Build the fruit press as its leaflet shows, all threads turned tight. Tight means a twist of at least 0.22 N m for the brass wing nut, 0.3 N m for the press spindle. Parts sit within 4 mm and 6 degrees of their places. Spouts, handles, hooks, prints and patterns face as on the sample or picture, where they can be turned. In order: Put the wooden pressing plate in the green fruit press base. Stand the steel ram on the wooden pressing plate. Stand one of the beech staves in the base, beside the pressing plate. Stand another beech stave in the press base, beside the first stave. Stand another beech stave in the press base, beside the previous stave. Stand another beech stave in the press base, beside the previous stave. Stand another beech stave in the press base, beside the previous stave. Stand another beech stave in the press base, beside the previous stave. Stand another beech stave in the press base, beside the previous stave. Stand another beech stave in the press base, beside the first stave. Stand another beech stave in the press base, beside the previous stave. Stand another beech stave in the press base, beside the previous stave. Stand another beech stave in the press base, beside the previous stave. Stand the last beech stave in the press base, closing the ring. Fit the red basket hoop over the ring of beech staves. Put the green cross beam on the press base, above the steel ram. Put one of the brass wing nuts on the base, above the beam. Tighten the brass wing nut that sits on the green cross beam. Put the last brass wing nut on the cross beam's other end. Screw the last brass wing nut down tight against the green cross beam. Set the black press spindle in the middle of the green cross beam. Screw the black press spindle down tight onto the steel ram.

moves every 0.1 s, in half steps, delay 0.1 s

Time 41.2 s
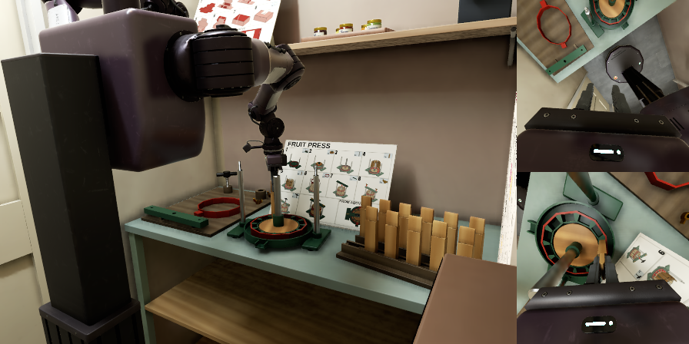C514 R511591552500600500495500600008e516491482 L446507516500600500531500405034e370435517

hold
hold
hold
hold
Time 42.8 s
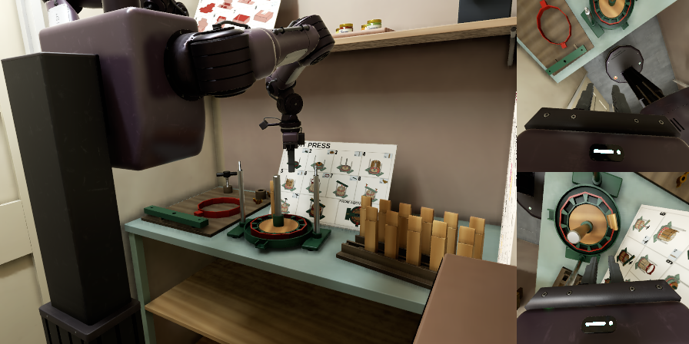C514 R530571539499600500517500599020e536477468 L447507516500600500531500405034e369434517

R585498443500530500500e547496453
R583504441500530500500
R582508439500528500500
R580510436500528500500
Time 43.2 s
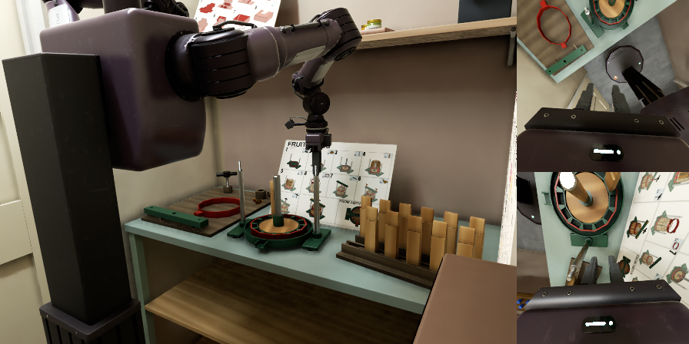C514 R549572527500600501538499592020e547477456 L446507516500600500531500405034e369435517

R577512433500530500500
R576514432500530500500
R572514429497530499500
R571514427497530499500e522506454
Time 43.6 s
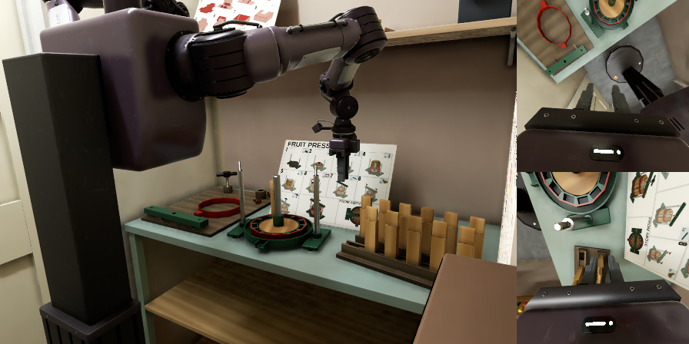C514 R566575512500600500558500581020e555479443 L447507516500600500532500405034e369435517

R569512428500526500500e520502451
R567512430500518500500
R564514432500510500500
R551514444
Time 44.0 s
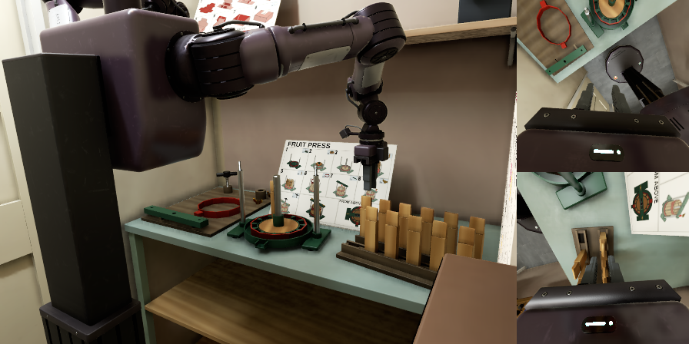C514 R581579497499600500570500572020e559481431 L447507516500600500531500405034e369435517

R536512462499502498500
R517506481
hold
hold
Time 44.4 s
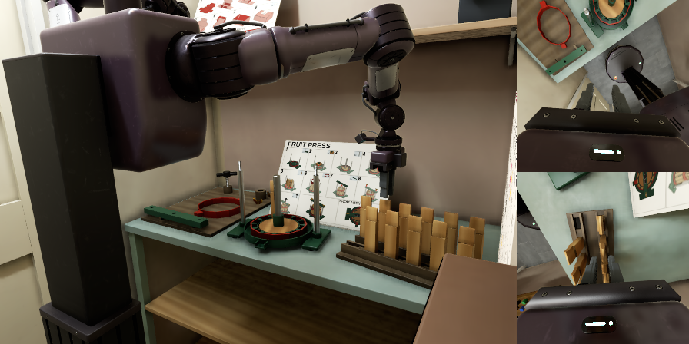C514 R586581492500600500570500571020e560482428 L447507516500600500531500405034e369435517

hold
hold
hold
R498498501
R497496502
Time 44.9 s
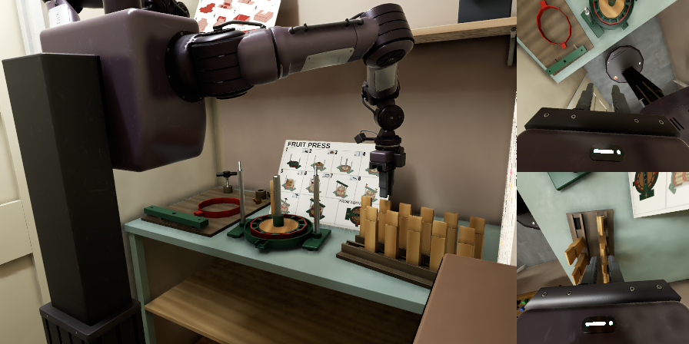C514 R586581492500600500570500571020e560482429 L447507516500600500532500405034e369435517

hold
R496498500
hold
hold
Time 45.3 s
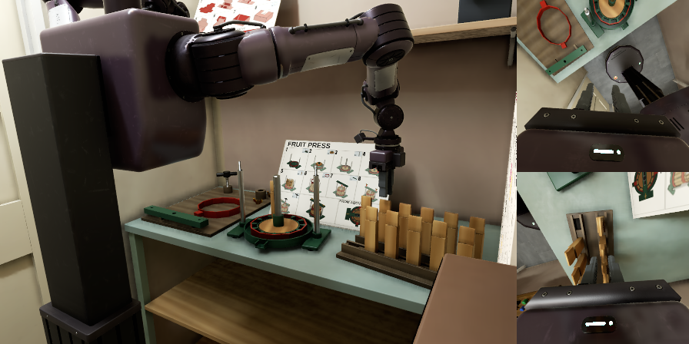C514 R586581493500600500570500571020e560482429 L447507516500600500532500405034e369435517

R496524500
R496550500500498500500e500540516
R496556500e500542516
R498546501e498524520
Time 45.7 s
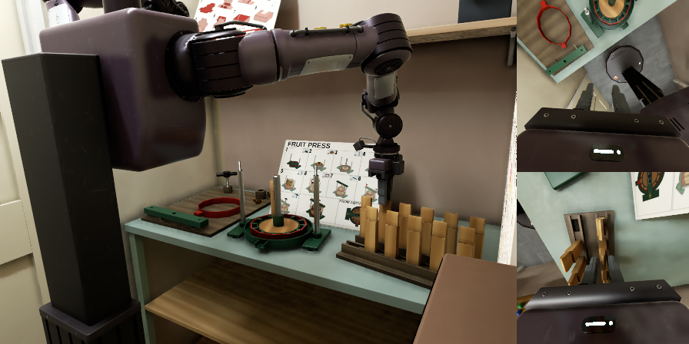C514 R586589493500600500570501572020e560487431 L447507516500600500532500405034e369435517

R497524499e498514513
Re497508507
hold
R497496499502500499480
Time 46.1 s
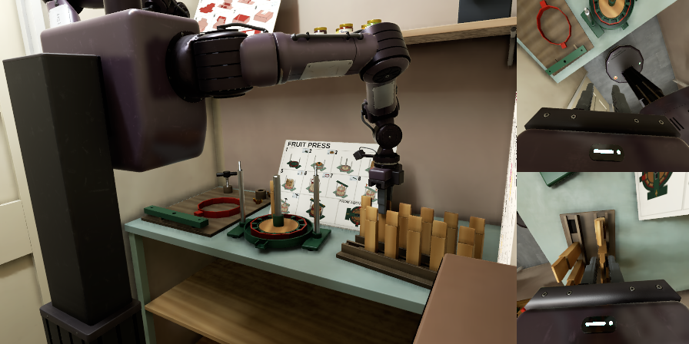C514 R586593493500600500570500572020e560489432 L447507516500600500531500405034e369435517

hold
hold
hold
hold
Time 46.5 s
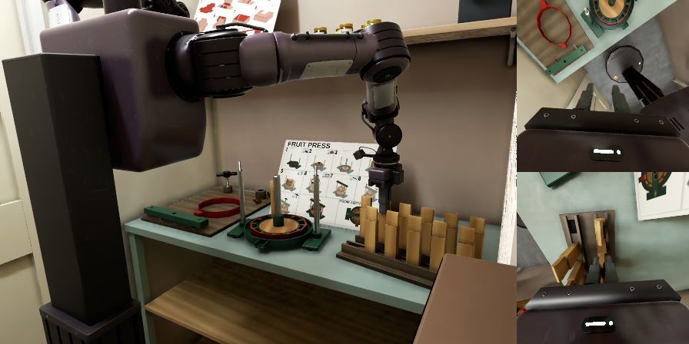C514 R586593493500600500570500572008e560489431 L447507516500600500532500405034e370435517

hold
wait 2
R497468499
R497436499
R501418502
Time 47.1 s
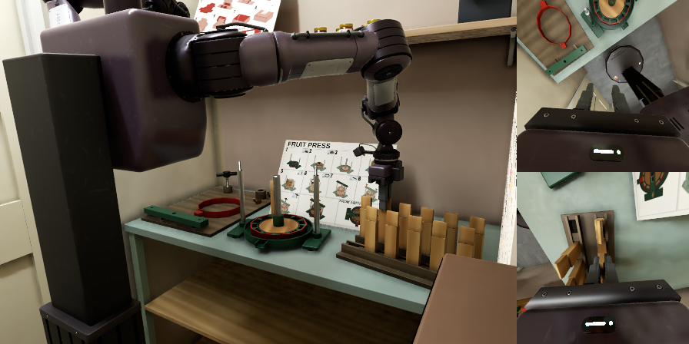C514 R586586493500600500570500572008e560486429 L447507516500600500532500405034e369435517

R508416509500498500500
R522426533500494500500
R527442561498492501500
R499464577497490499500e462486597
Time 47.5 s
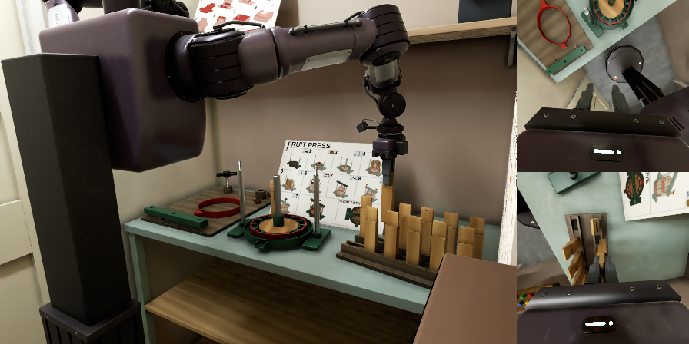C514 R591571500499600500567500574008e557481437 L447507515500600500531500405034e370435517

R464480584499490498500e461492584
R434490577503490501500
R417498564505490504500
R409502554506490506500
